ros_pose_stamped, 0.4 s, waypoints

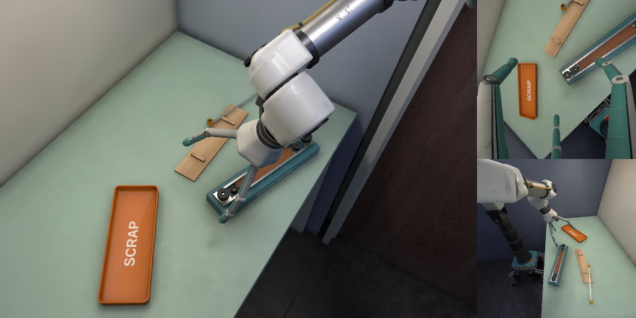R 485 -204 161, 41 0 -91, -91 -4 -41, 175, tips 0 -96 200, 83 48 200, -83 48 200. Base. Camera 250 207 881, 26 -51 -82, -86 -51 5
pose: {position: {x: 0.4854, y: -0.2041, z: 0.1606}, orientation: {x: -0.704, y: 0.678, z: -0.153, w: 0.144}}
gripper: {position: 0.1749}
thumb: {thumb_x: 0.0000, thumb_y: -0.0962, thumb_z: 0.1996}
index: {index_x: 0.0832, index_y: 0.0480, index_z: 0.1996}
middle: {middle_x: -0.0832, middle_y: 0.0480, middle_z: 0.1996}
base: {forward: 0.0000, left: 0.0000, turn_left: 0.000}

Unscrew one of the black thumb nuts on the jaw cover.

pose: {position: {x: 0.4796, y: -0.2160, z: 0.1517}, orientation: {x: -0.685, y: 0.700, z: -0.144, w: 0.142}}
